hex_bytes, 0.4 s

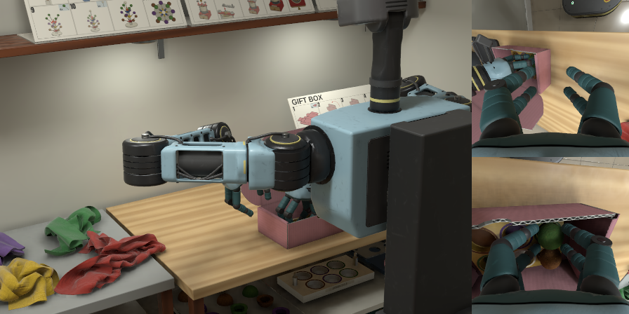R 137 789 1719, -19 98 -11, -83 -22 -51, 32, tips 19 -24 131, 19 24 130, -19 24 130, -19 -24 131. L 25 673 1620, 43 87 26, -75 50 -44, 46, tips 18 31 131, 19 -31 131, -19 -31 131, -19 30 131. Base. Camera 827, -1 32 95, 100 3 0

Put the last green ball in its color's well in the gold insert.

7F77FD6CC800800800ADF8007E480280081280D80080980E8007E8801800800800800800800960800800800800800800800800800800800800800800800
